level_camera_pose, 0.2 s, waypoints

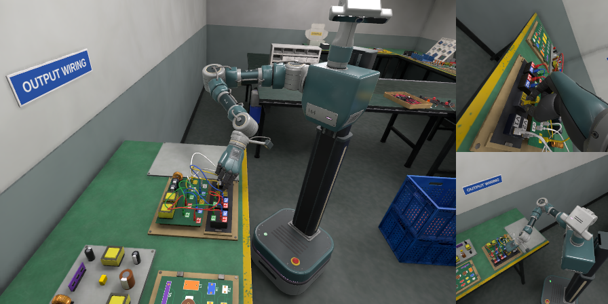R 18 558 653, -32 95 -4, -12 -9 -99, 0, tips 15 35 124, 16 56 126, 6 45 63, -10 43 56, -22 42 51. Base. Camera 1425, 3 54 84, 100 -5 0
R505639413468595496488491401000t500500500i500500500m500500500r500500500l500500500 B500500500

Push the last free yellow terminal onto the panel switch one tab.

R505640413482598494487492401000t502512496i503486494
